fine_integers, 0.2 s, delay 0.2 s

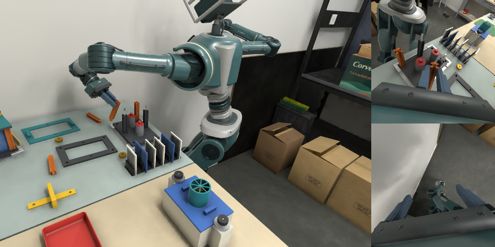R 101 -469 217, 0 0 -100, -98 -18 0, 110. L 337 299 136, -81 -6 -58, -12 99 7, 17. Base. Camera -268 1084 613, 29 -82 -49, -92 -39 11
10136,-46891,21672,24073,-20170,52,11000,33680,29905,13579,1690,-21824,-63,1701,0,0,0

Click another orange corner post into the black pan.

10146,-46896,21666,24072,-20167,48,11000,34157,29283,12881,4450,-20347,1909,40,-2,-3,0
